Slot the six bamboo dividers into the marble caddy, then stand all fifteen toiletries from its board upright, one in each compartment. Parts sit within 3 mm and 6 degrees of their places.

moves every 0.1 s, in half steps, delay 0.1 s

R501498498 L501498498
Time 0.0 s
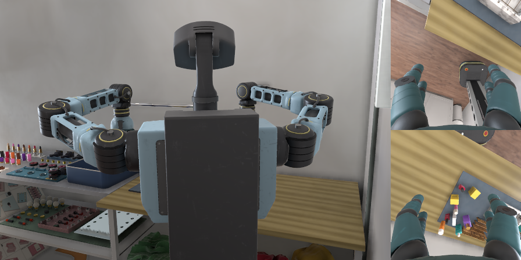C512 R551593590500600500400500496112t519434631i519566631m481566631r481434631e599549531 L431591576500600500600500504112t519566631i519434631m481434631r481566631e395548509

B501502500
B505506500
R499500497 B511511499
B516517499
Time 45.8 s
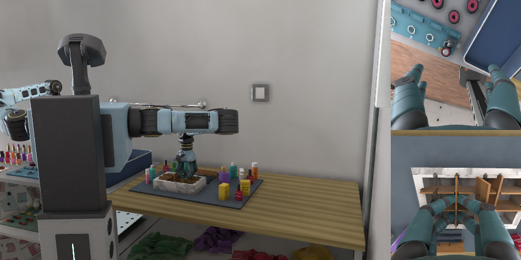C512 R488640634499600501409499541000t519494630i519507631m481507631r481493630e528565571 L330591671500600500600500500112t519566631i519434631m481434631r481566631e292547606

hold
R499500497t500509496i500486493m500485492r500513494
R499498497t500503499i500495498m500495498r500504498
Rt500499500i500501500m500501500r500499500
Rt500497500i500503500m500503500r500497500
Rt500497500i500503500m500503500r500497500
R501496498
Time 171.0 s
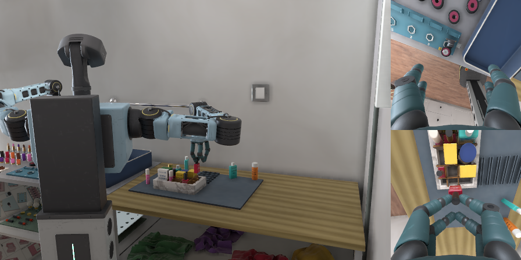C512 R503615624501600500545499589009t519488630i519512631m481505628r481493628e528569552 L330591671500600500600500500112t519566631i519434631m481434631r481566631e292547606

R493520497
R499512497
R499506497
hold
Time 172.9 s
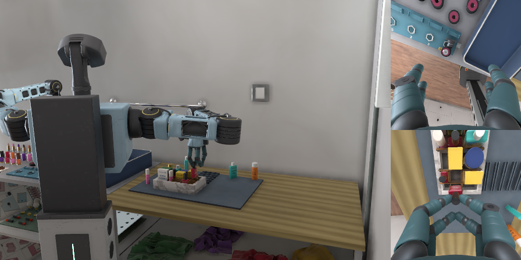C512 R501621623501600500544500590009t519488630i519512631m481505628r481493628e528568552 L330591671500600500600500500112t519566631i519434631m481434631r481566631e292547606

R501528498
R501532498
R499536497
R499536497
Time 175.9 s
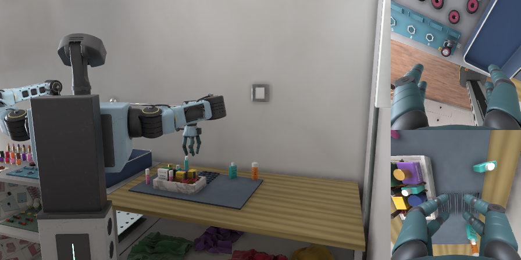C512 R493620676501600499544501590026t519479631i519521631m481521631r481479631e513554606 L330591671500600500600500500112t519566631i519434631m481434631r481566631e292547606

R486512589e424512576
R493520559
R496528535
R499532515
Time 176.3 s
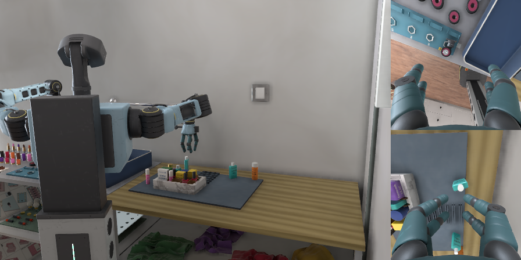C512 R491622691500600499543501590026t519479631i519521631m481521631r481479631e502557616 L330591671500600500600500500112t519566631i519434631m481434631r481566631e292547606

R500526504
R503516499
R501506496
hold
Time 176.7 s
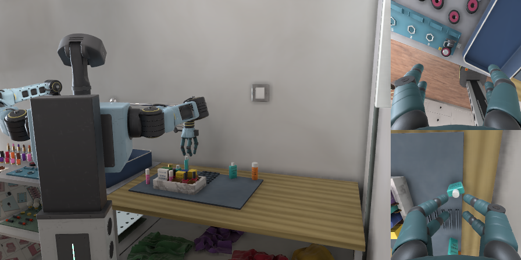C512 R491627693500600500543500590026t519479631i519521631m481521631r481479631e501559617 L330591671500600500600500500112t519566631i519434631m481434631r481566631e292547606

hold
hold
R501512498
R501524498
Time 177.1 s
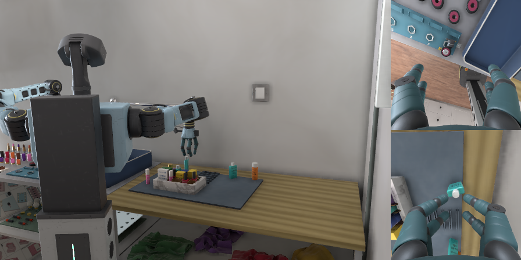C512 R491627692500600500543500590026t519479631i519521631m481521631r481479631e501559617 L330591671500600500600500500112t519566631i519434631m481434631r481566631e292547606

R501528496
R501524496t500506500i500494500m500494500r500506500
R499516497t500501500i500498500m500498500r500502500
R499508497t500505499i500492498m500492498r500508498
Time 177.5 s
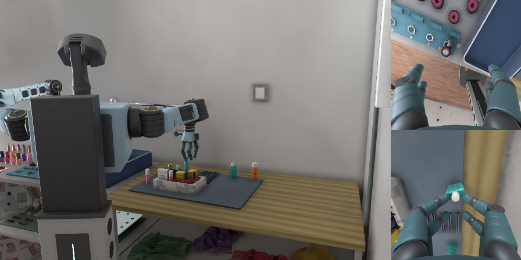C512 R491632692500600500543500590020t519482631i519518631m481518631r481482631e501561617 L330591671500600500600500500112t519566631i519434631m481434631r481566631e292547606

R499502497t500505500i500495500m500495500r500505500
Rt500504500
Rt500504501i500497501m500497501r500503501
Rt500501499i500498499m500499499r500501499
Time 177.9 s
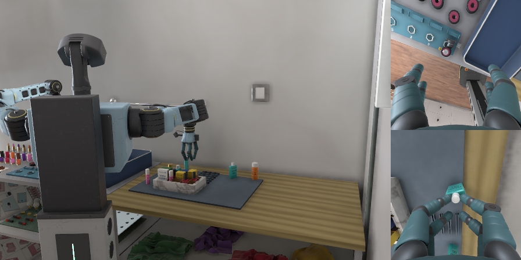C512 R491632692500600500543500590012t519486631i519514631m481513631r481487631e501561617 L330591671500600500600500500112t519566631i519434631m481434631r481566631e292547606

Rt500505498i500492497m500493497r500507497
R501498498t500509495i500486493m500488494r500512494
R500486496t500510496i500485493m500488494r500512494
R500470494t500510496i500485494m500491496r500509496
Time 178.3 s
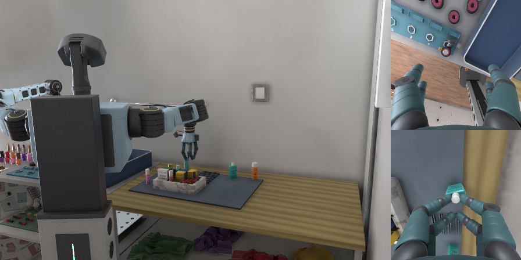C512 R491632692500600500543500590010t519487630i519513630m481506628r481494628e501561617 L330591671500600500600500500112t519566631i519434631m481434631r481566631e292547606

R503452480500502500500
R508440462500506500500
R513436437500508500500e553464449
R520440413500510500500
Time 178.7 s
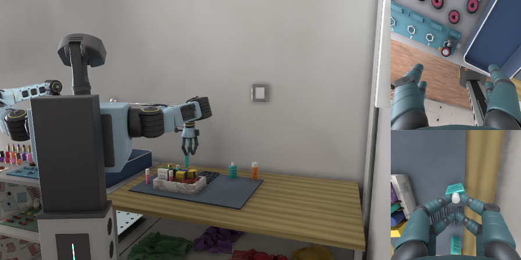C512 R492624688500600501545499589010t519487630i519513630m481506628r481494628e504558614 L330591671500600500600500500112t519566631i519434631m481434631r481566631e292547606

R525446388498514499500
R528450369497516501500
R530456357497518501500
R531462354497518501500
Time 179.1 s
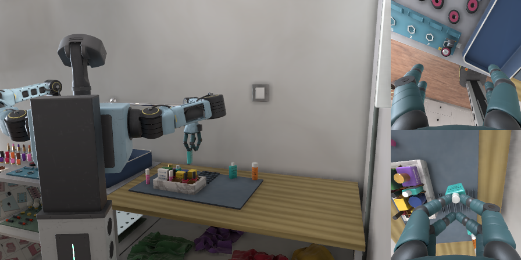C512 R496614669501600501552499585009t519487630i519513630m481506628r481494628e518554598 L330591671500600500600500500112t519566631i519434631m481434631r481566631e292547606

R533470356497518501500
R530478364497518501500
R526488379497516501500
R521500399496512500500
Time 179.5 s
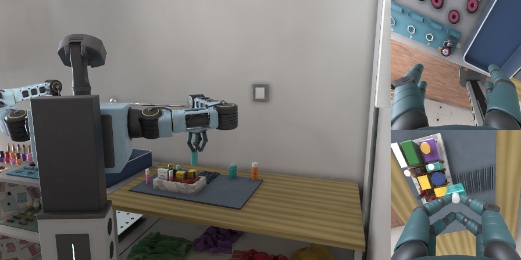C512 R502609641500600502562498579009t519487630i519513630m481506628r481494628e529562569 L330591671500600500600500500112t519566631i519434631m481434631r481566631e292547606

R514518428496508500500
R508534456
R504534478
R502528490498502499500
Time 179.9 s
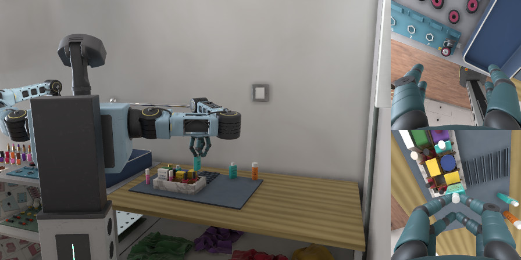C512 R504614632500600500565500576009t519487630i519513630m481506628r481494628e529566559 L330591671500600500600500500112t519566631i519434631m481434631r481566631e292547606

R500516496
R499508497
hold
hold
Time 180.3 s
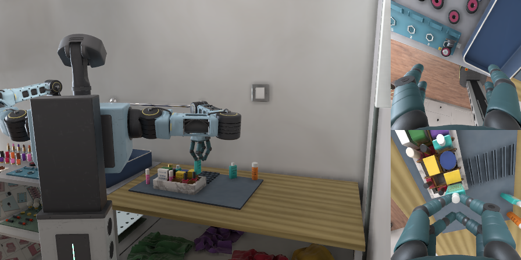C512 R505616631500600500565500576009t519487630i519513630m481506628r481494628e529566559 L330591671500600500600500500112t519566631i519434631m481434631r481566631e292547606

hold
R499508497503496499500
R499516497505492498500t500509497i500484493
R499522497
R499522497
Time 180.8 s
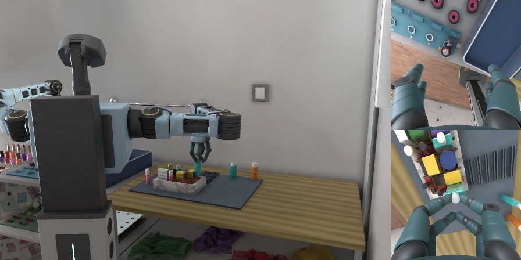C512 R504618631501600501563498578009t519487630i519513630m481506628r481494628e529566558 L330591671500600500600500500112t519566631i519434631m481434631r481566631e292547606

R499526497e498508499
R499532497
R500536500
R501538498
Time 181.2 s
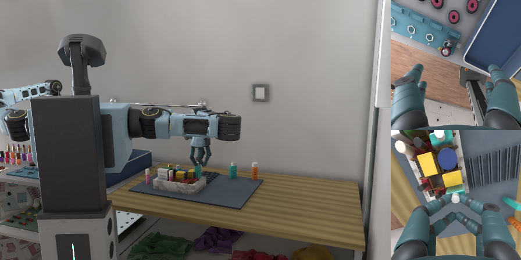C512 R504624632501600502562498578009t519487630i519513630m481506628r481494628e529567558 L330591671500600500600500500112t519566631i519434631m481434631r481566631e292547606

R501530498
R499520497
hold
hold
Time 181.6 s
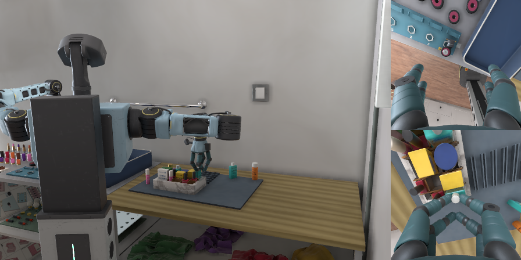C512 R505629632501600502562498578009t519487630i519513630m481506628r481494628e529567558 L330591671500600500600500500112t519566631i519434631m481434631r481566631e292547606

R499500497
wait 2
Rt500505499i500492497m500496499r500504499
R498498499t500499500i500499500m500501500r500500501
Rt500498500i500502500m500502500r500498500
Rt500496500i500504500m500504500r500496500
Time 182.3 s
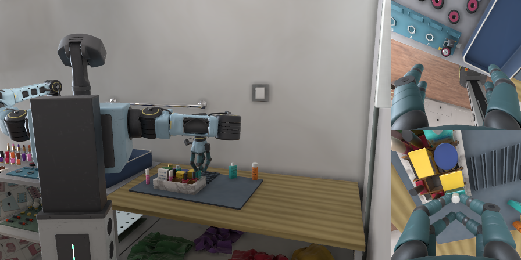C512 R504629632501600502562498578012t519486631i519514631m481507628r481493629e529567558 L330591671500600500600500500112t519566631i519434631m481434631r481566631e292547606

hold
R499496497
R499484497m500504500r500496500
R503472499t500499500i500501500m500505501r500495501
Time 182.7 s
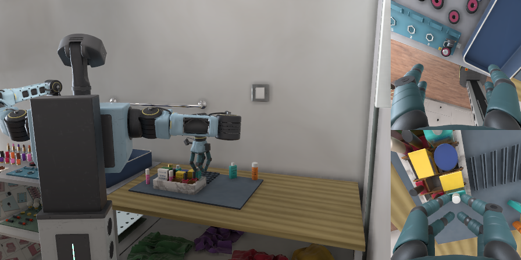C512 R504629632501600502562498578018t519483631i519517631m481510628r481490629e529567558 L330591671500600500600500500112t519566631i519434631m481434631r481566631e292547606

R512460507500498500500t500499500i500501500m500506502r500494502
R528456517500496500500t500497500i500503500m500507502r500493502
R558464539500492500500i500503500m500506501r500494501
R586478556498488499500m500505501
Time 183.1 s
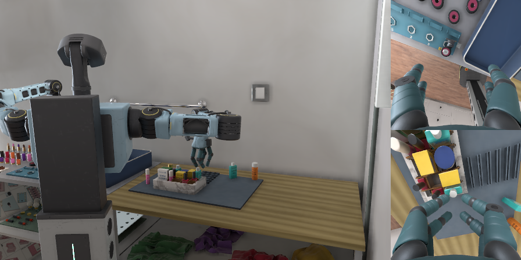C512 R507623633501600502562498579021t519481631i519518631m481516630r481484630e529567559 L330591671500600500600500500112t519566631i519434631m481434631r481566631e292547606

R608488571498486499500t500499500r500497501
R616494578498486499500i500501500
R620496579500486500500
R616496578500486500500
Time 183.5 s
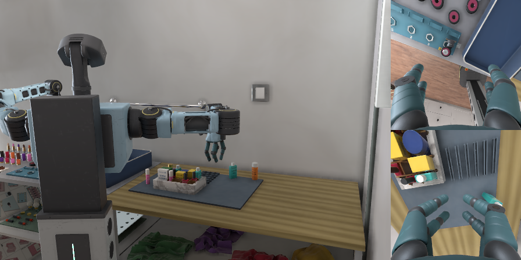C512 R527620647500600500554500584025t519479631i519521631m481521631r481479631e528562572 L330591671500600500600500500112t519566631i519434631m481434631r481566631e292547606

R604500569501486498500e477474590
R587506558501488496500e475480584
R562518540501492496500e477490568
R538530523e481500544
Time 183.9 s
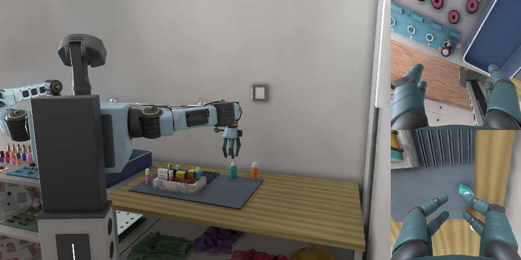C512 R545620659499600499547501588026t519479631i519521631m481521631r481479631e524558587 L330591671500600500600500500112t519566631i519434631m481434631r481566631e292547606

R518534509
R506528502
R501518498
hold
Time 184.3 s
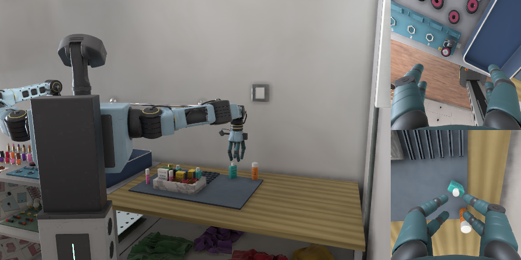C512 R548626661500600500547501588026t519479631i519521631m481521631r481479631e523559590 L330591671500600500600500500112t519566631i519434631m481434631r481566631e292547606

R499500497
hold
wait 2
R498512499500498500500
R498524499
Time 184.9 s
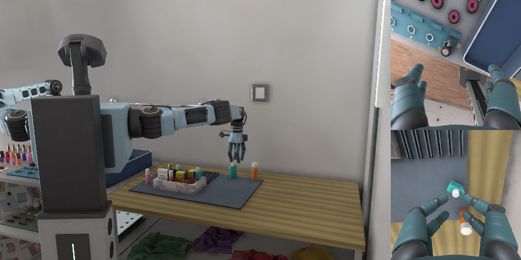C512 R548627661500600500547500588026t519479631i519521631m481521631r481479631e523559590 L330591671500600500600500500112t519566631i519434631m481434631r481566631e292547606

R498528499
R499524497t500505500i500495500m500495500r500506499
R499514497t500510500i500490500m500490500
R497506497t500505500r500506500
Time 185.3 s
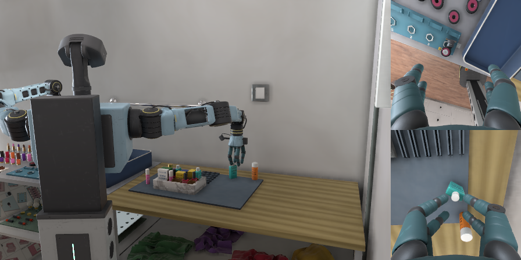C512 R548632661500600500546500589021t519482631i519519631m481519631r481481631e523561591 L330591671500600500600500500112t519566631i519434631m481434631r481566631e292547606

Rt500505500i500495500m500495500r500505500
Rt500500499i500501500m500497500r500504500
R499500497t500501500i500498500m500499500r500501500
Rt500505498i500490496m500493497r500506497
